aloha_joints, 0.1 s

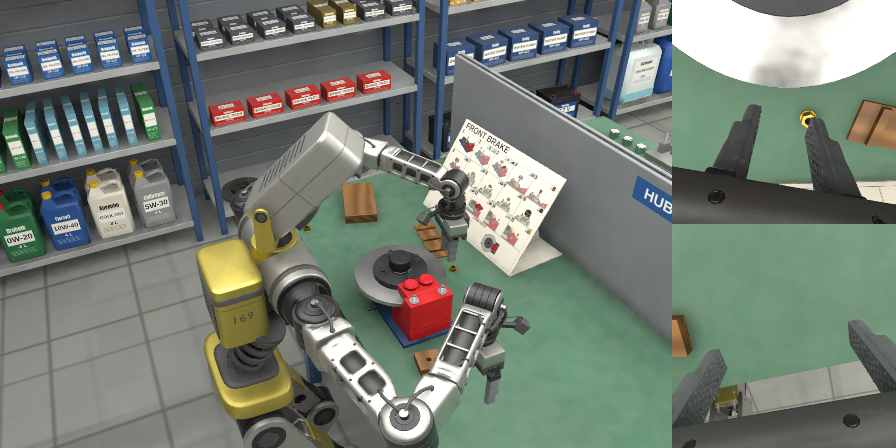R joints 93 85 -80 122 97 -101 -142, 329 -361 132, 0 -1 -100, -1 -100 1, 100. L joints 105 13 -108 71 -71 82 43, 517 52 105, -1 0 -100, 18 98 0, 38. Torso joints 376. Base. Camera -223 -1075 1149, 29 76 -58, 92 -39 -5
[1.833, 0.232, -1.889, 1.241, -1.236, 1.425, 0.759, 0.34, 1.620, 1.491, -1.398, 2.136, 1.690, -1.758, -2.476, 0.91, 0.376, 0.000, 0.000, 0.000]

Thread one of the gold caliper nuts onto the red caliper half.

[1.762, 0.230, -1.911, 1.104, -1.267, 1.397, 0.650, 0.34, 1.620, 1.492, -1.398, 2.136, 1.690, -1.758, -2.476, 0.91, 0.376, 0.000, 0.000, 0.000]
